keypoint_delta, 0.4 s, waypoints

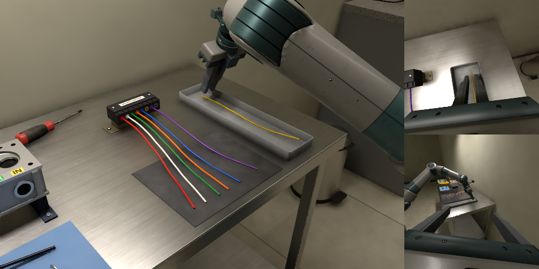R 599 234 1157, -91 32 -26, -24 12 96, 128. L 30 493 1008, -26 91 33, 79 0 62, 16. Base. Camera 542, 1 55 84, 100 -3 0

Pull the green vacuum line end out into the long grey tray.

R500500500500500500500500500 L501456501492501494506501505 B500500500
